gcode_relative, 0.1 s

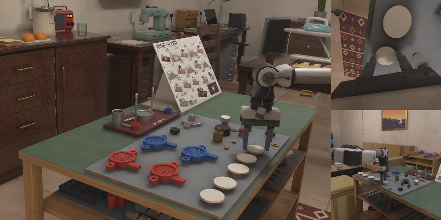R 773 -6 37, 0 -1 -100, 69 73 -1, 57. Base. Camera 151 978 497, 69 -66 -31, -67 -74 6

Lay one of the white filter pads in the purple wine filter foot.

G91 G1 X0.0 Y0.0 Z5.0 A0.0 B0.0 C0.0 S55.0
